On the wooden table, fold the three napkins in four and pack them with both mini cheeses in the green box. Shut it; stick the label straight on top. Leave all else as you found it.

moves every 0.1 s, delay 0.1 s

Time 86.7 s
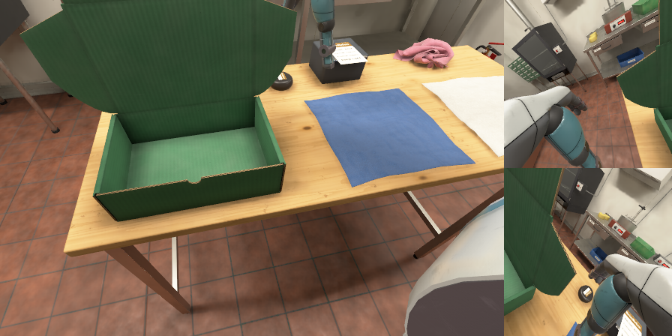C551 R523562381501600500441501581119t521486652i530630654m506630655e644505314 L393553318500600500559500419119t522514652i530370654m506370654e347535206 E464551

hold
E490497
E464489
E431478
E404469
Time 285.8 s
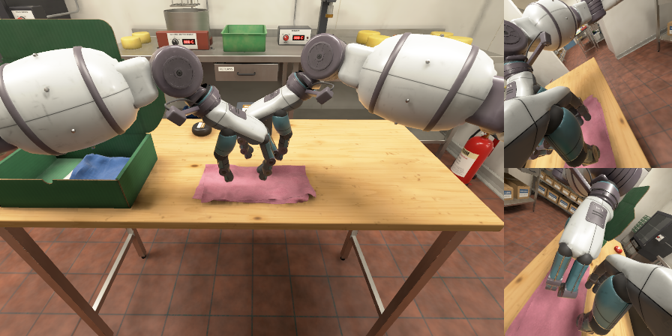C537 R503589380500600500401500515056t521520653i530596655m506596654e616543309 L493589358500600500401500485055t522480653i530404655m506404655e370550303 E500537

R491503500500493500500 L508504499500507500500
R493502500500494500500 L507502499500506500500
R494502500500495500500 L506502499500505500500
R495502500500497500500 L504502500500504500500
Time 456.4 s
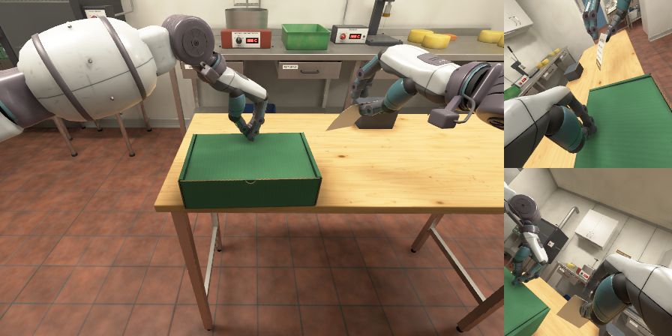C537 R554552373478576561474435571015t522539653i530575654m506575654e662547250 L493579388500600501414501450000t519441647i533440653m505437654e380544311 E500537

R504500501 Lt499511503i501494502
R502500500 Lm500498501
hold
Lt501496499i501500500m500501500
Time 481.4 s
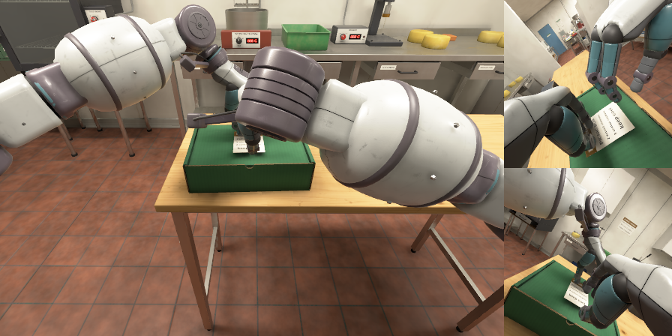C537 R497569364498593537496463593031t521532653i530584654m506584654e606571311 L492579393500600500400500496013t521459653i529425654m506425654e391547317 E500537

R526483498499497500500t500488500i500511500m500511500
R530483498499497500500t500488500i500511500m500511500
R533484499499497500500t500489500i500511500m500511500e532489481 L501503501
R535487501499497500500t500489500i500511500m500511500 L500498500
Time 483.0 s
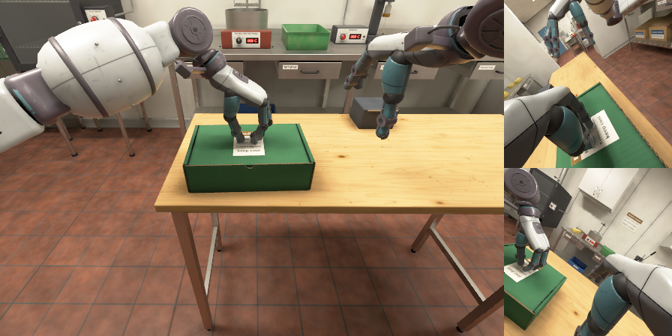C537 R554550366496596528485472595119t521486652i530628654m506630654e649558274 L493580384500600500400500496012t521458653i529425654m506425654e385548314 E500537

R532499507499499500500e514492477 L501503501
R528499506499499500500 L500497500
R523500505 L500492497t501501500
R517500504499500500500 L501490488
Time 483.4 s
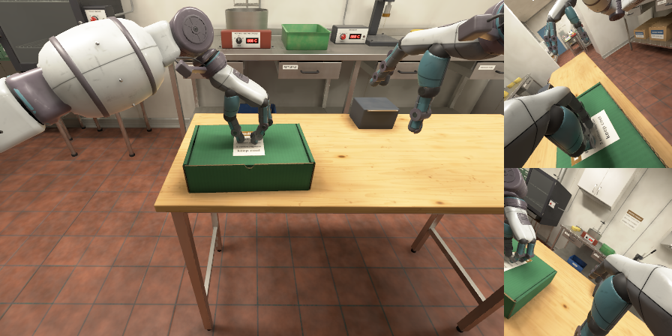C537 R568549368495596526483473595119t521486652i530628654m506630654e655556264 L493579384500600500400500496013t521459653i529425654m506425654e385547314 E500537

R512499502 L501493481
R506500501 L500499479
L500504482e488499493
L500507490e492501495
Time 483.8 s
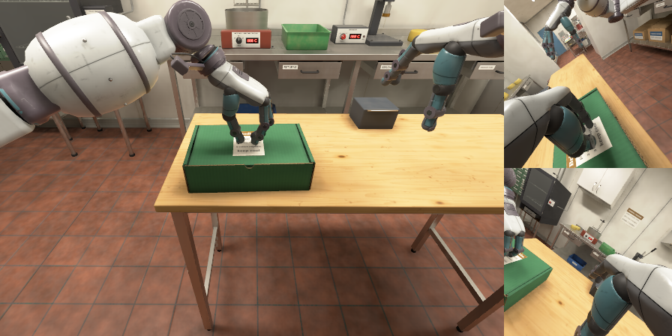C537 R574549369495597525483474595119t521486652i530628654m506630654e657555261 L493577377500600500400500496014t522460653i529425654m506425654e382547312 E500537

L500508497
L500509500
L500508500t500499500
L500505500
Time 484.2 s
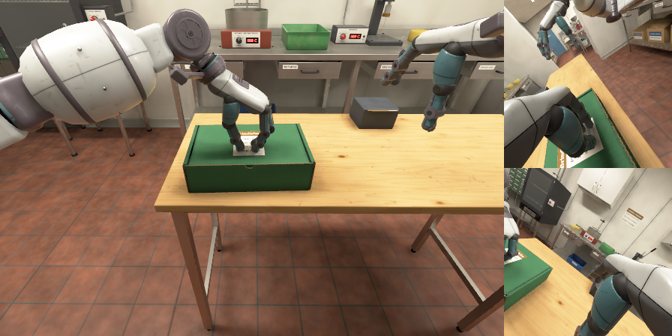C537 R574549369495597525483474595119t521486652i530628654m506630654e657555261 L493580374500600500400500496014t522460653i529425654m506425654e380548310 E500537

hold
hold
Lt500500501
hold
hold
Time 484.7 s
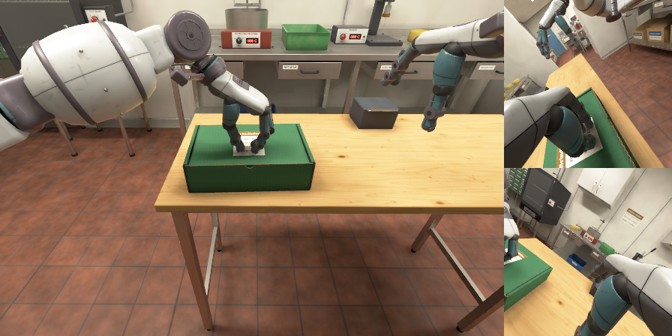C537 R574549369495597525483474595119t521486652i530628654m506630654e657555261 L493580374500600500400500496013t521459653i529425654m506425654e380548311 E500537

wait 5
Lt500501500
hold
hold
L500505501
hold
hold
Lt500500499
hold
hold
hold
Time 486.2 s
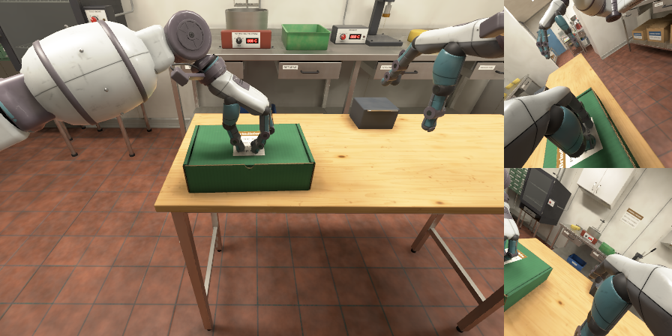C537 R574549369495597525483474595119t521486652i530628654m506630654e657555261 L493580374500600500400500496013t521459653i529425654m506425654e380548311 E500537

Lt500500501i501500501
hold
Li501499501
hold
Li500499500
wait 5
Li499499500
Lt500501500m500499500
L500502501t500505500i499495500m500495500
L500498501t500509500i500490500m500492500
L500491501t500514500i500486499m500490500
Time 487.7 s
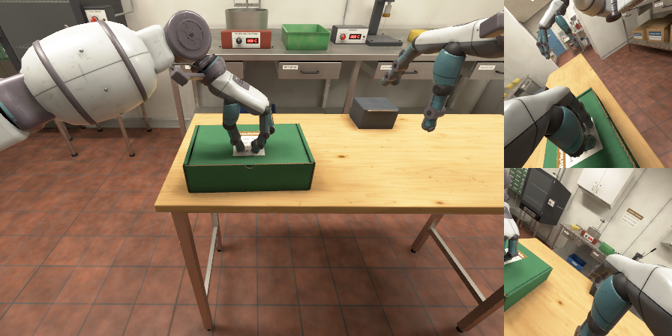C537 R574549369495597525483474595119t521486652i530628654m506630654e657555261 L493580374500600500400500496015t521459653i529424655m506424654e380548311 E500537

L500484500t500513500i501488500m500489501
L498481499500499499500t500511500i500491500m500489500
L497480499500497499500t500509500i500492500m500489500e496489498
L491479499500494499500t500510500i500491500m500489500e490488494
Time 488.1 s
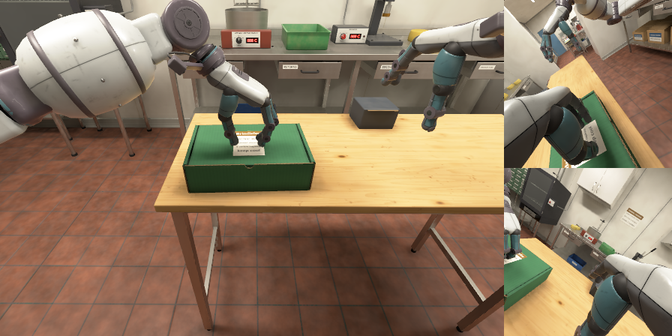C537 R574549369495597525483474595119t521486652i530628654m506630654e657555261 L493574374500600500400500496044t521475653i530409654m506411655e380546311 E500537

L485477498501491498500t500510500i500490500m500489500e484488490
L477477497501489498500t500511500i500489500m500489500e476490484
L470478496500489498500t500511500i500489500m500489500e473491481
L467481496500489498500t500512500i500489500m500489500e474493480
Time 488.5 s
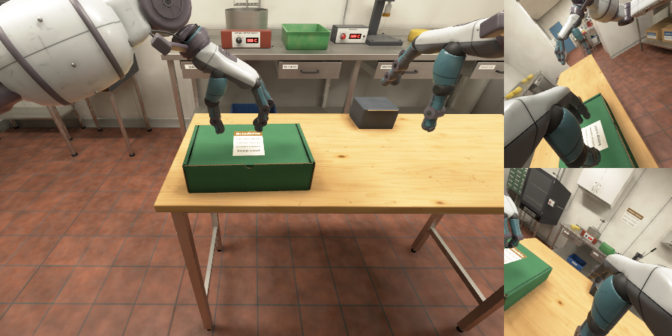C537 R574549369495597525483474595119t521486652i530628654m506630654e657555261 L485563373503600501402503481072t521488653i530395654m506395654e371540304 E500537

L466484496500489498500t500512500i500489500m500489500e472494477
L467486496500489498500t500512500i500489500m500489500
L469489495500489498500t500511500i500491501m500489500
L470490495501489499500t500510499i500489500m500489500
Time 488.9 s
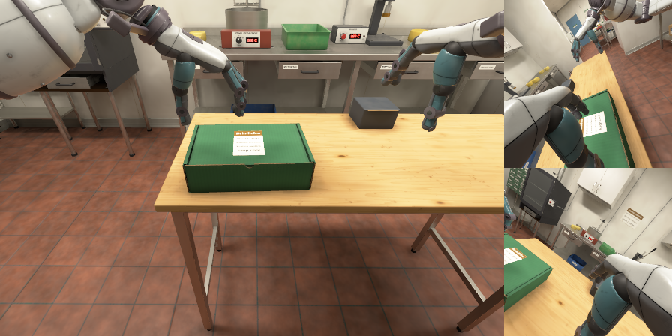C537 R574549369495597525483474595119t521486652i530628654m506630654e657555261 L471557371505600502406506465102t521503653i530381655m505381655e359538294 E500537

L470492496501489499500t501508499i500492499m500490500
L470492495501489498500t501505499i500494499e478495475
L469493495501489498500
L468493494501489499500t500501500
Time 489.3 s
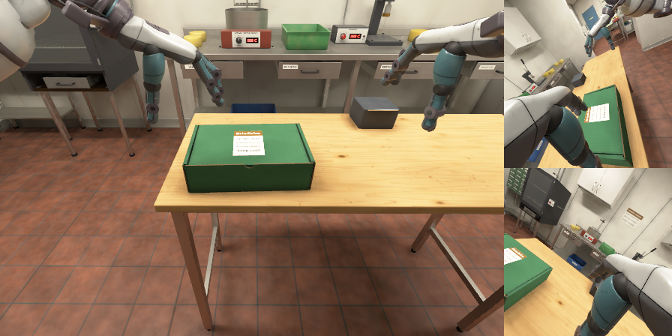C537 R574550369495597525483474595119t521486652i530628654m506630654e657555261 L460554370507600504413508452119t522513652i530371654m505371655e352538286 E500537

L468495493500489499500
L468495494501489498500
L468495494501489498500
L469496494501490499500e483498473
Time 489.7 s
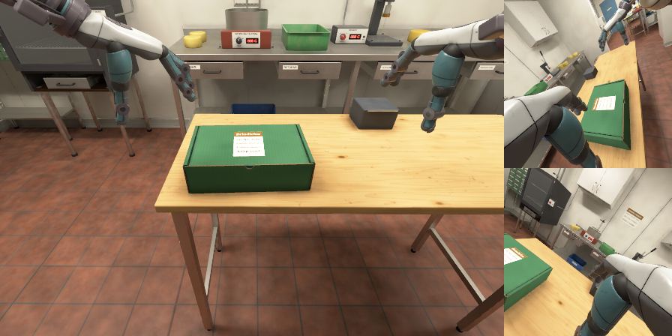C537 R574550369495597525483474595119t521486652i530628654m506630654e657555260 L446552367508599507422511438119t522514652i530372654m505370655e343538275 E500537

L472497494501491499500e486498476
R500500500 L476498496501492499500e489499480
L480499497500493499500e491500483
L484500497500495500500e493498486
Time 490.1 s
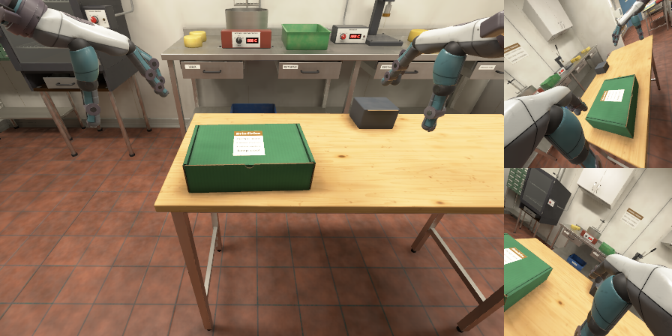C537 R574549369495597525483474595119t521486652i530628654m506630654e657555261 L434549365509599510432514428119t522514652i530372654m505370655e337537264 E500537

L488500497500497500500e496499491
L493500498500498500500
hold
hold
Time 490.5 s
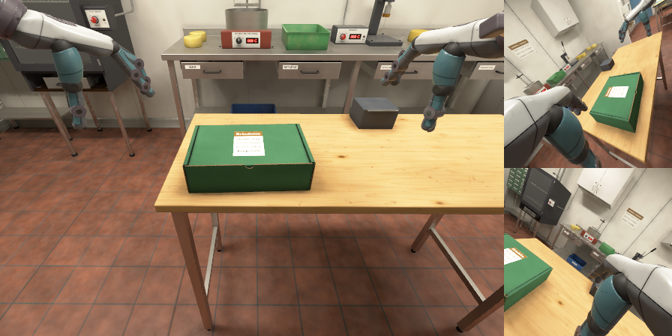C537 R574549369495597525483474595119t521486652i530628654m506630654e657555261 L429550364509599511436514424119t522514652i530372654m505370655e335537260 E500537

hold
hold
hold
hold
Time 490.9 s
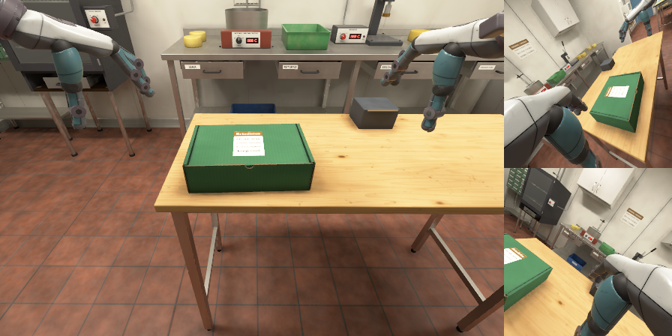C537 R574550369495597525483474595119t521486652i530628654m506630654e657555261 L429550364509599511436514424119t522514652i530372654m505370655e335537260 E500537

hold
hold
hold
hold
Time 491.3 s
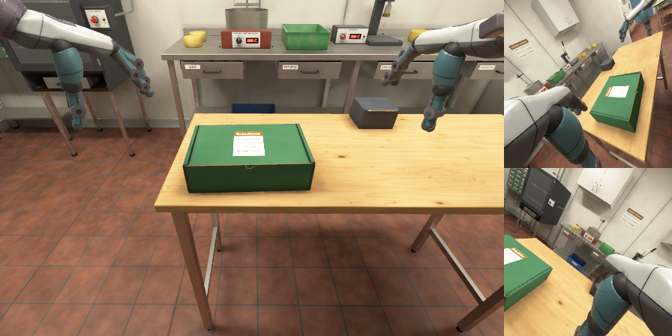C537 R574550369495597525483474595119t521486652i530628654m506630654e657555261 L429550364509599511436514424119t522514652i530372654m505370655e335537260 E500537

hold
